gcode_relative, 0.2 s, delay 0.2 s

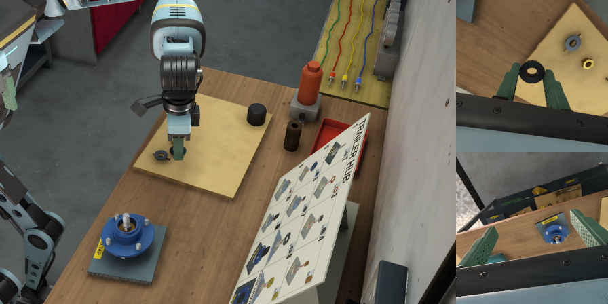R 286 -156 331, 0 0 -100, 0 100 0, 110. L 519 120 126, 0 0 -100, -45 89 0, 36. Base. Camera 889 -693 992, -21 68 -70, 93 36 7

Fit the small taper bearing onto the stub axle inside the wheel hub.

T2 G91 G1 X-3.0 Y-46.8 Z9.4 A0.0 B0.0 C0.0 S28.8
